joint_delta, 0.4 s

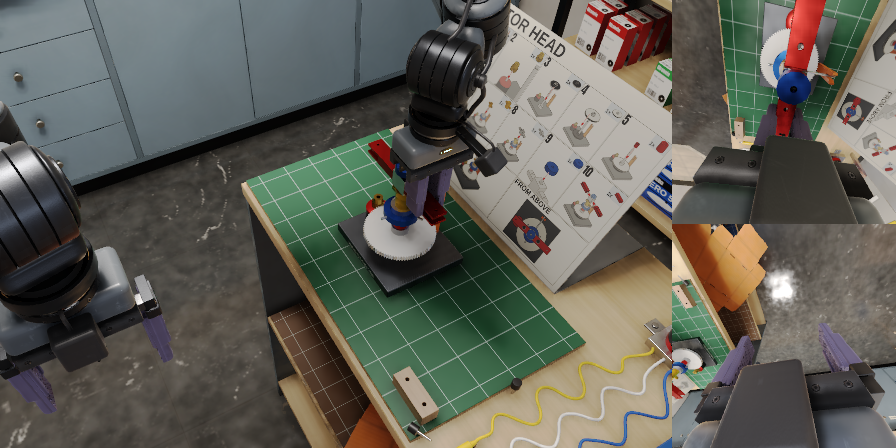R joints -17 7 -18 119 7 -101 12, 313 -168 1127, 0 0 -100, 0 -100 0, 94. L joints -33 19 0 112 -52 -70 -119, 198 266 1019, 0 0 -100, 1 100 0, 22. Torso joints 786. Base. Camera 644 -109 1619, -58 31 -75, 48 88 0

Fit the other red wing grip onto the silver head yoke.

R499500500500500500500500 L498502498502503501500511 B500500500
